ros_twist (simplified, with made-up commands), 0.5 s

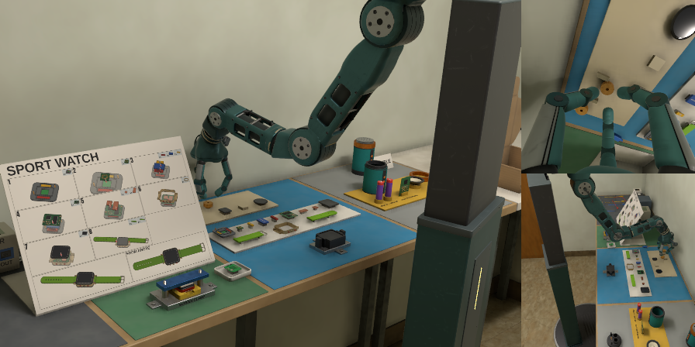R 576 -45 57, 0 0 -100, -93 37 0, 33, tips 0 -25 152, 21 12 152, -22 13 152. Base. Camera -474 1323 694, 51 -80 -32, -83 -56 5

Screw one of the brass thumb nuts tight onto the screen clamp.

twist: {linear: {x: 0.003, y: -0.003, z: -0.027}, angular: {x: 0.00, y: 0.00, z: 0.00}}
gripper: {position: 0.033}
thumb: {thumb_x: 0.000, thumb_y: 0.000, thumb_z: 0.000}
index: {index_x: 0.000, index_y: 0.000, index_z: 0.000}
middle: {middle_x: 0.000, middle_y: 0.000, middle_z: 0.000}
cmd_vel: {linear: {x: 0.000, y: 0.000}, angular: {z: 0.000}}
